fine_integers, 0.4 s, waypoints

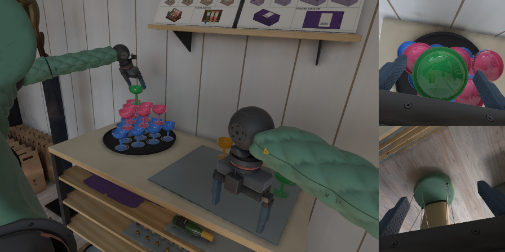R 482 -203 235, 0 0 -100, 0 -100 0, 110. L 849 731 315, 49 8 -87, 16 -99 0, 108. Base. Camera 81 -407 611, 68 63 -37, 69 -72 6
48243,-20346,23492,31388,1,-37,11000,84919,73143,31453,-29815,-2446,-8000,10789,0,0,0

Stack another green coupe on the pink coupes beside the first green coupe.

48233,-20336,23493,31371,5,-36,11000,85344,68750,36322,-29801,-2457,-8008,10789,16,-40,-3
